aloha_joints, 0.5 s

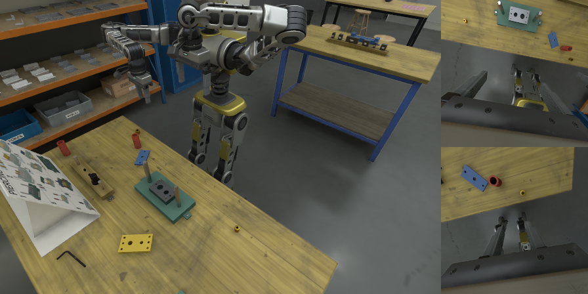R joints 95 37 -89 119 -84 92 -99, 357 -103 197, 0 0 -100, 2 -100 0, 44. L joints -22 133 49 108 133 -93 45, 354 238 390, 0 0 -100, 0 -100 0, 110. Torso joints 480. Base. Camera 832 798 776, -55 -50 -67, -68 73 1
[-0.380, 2.317, 0.847, 1.878, 2.321, -1.632, 0.788, 1.00, 1.655, 0.647, -1.548, 2.078, -1.473, 1.603, -1.731, 0.40, 0.480, 0.000, 0.000, 0.000]

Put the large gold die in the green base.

[-0.379, 2.317, 0.847, 1.878, 2.321, -1.632, 0.788, 1.00, 1.472, 0.712, -1.664, 1.925, -1.701, 1.450, -1.949, 0.40, 0.480, 0.000, 0.000, 0.000]
